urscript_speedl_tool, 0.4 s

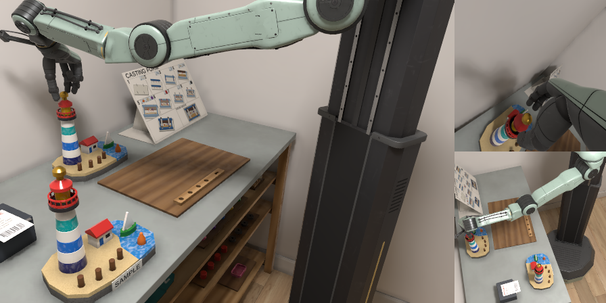R -484 359 1121, 0 100 0, 17 0 99, 61, tips 19 16 149, 31 97 150, 9 97 150, -13 49 79. Base. Camera 634, 3 43 90, 100 -6 0

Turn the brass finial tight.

speedl(in_tool([0.001, 0.001, -0.037, 0.00, 0.00, 0.00]), a=5)
rq_move(102)
set_thumb([0.000, -0.003, 0.000])
set_index([0.000, 0.000, 0.000])
set_middle([0.000, 0.000, 0.000])
set_ring([0.000, 0.000, 0.000])
set_base([0.000, 0.000, 0.000])
